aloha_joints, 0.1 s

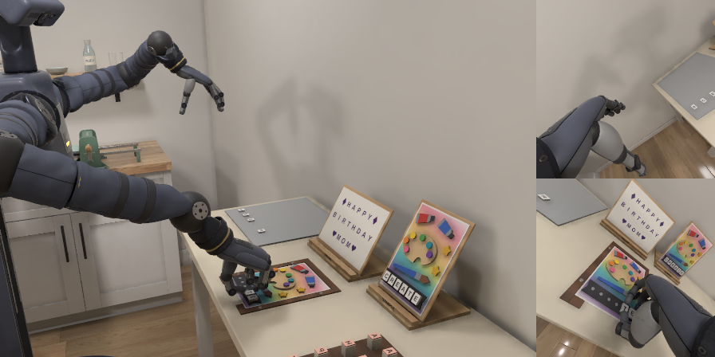R joints 28 93 -54 108 64 -30 30, 458 -472 7, 0 0 -100, 100 3 0, 7, tips 18 31 106, 18 61 108, 7 45 63, -10 42 56, -22 42 51. L joints 98 49 -71 120 72 -96 67, 498 168 280, 0 0 -100, -100 0 0, 96, tips 15 12 123, 21 -106 124, 4 -106 125, -13 -107 122, -28 -104 102. Torso joints 633. Camera 254 -1282 495, 28 91 -29, 95 -30 -4
[1.705, 0.848, -1.241, 2.092, 1.251, -1.676, 1.172, 1.00, 0.015, 0.012, 0.123, 0.021, -0.106, 0.124, 0.004, -0.106, 0.125, -0.013, -0.107, 0.122, -0.028, -0.104, 0.102, 0.492, 1.616, -0.951, 1.883, 1.119, -0.516, 0.528, 0.07, 0.018, 0.031, 0.106, 0.018, 0.061, 0.108, 0.007, 0.045, 0.063, -0.010, 0.042, 0.056, -0.022, 0.042, 0.051, 0.633]

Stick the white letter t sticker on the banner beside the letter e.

[1.705, 0.849, -1.240, 2.094, 1.251, -1.677, 1.172, 1.00, 0.015, 0.012, 0.123, 0.021, -0.106, 0.124, 0.004, -0.106, 0.125, -0.013, -0.107, 0.122, -0.028, -0.104, 0.102, 0.481, 1.661, -0.967, 1.911, 1.121, -0.482, 0.543, 0.14, 0.018, 0.027, 0.107, 0.017, 0.067, 0.108, 0.007, 0.045, 0.066, -0.010, 0.041, 0.058, -0.022, 0.041, 0.053, 0.633]
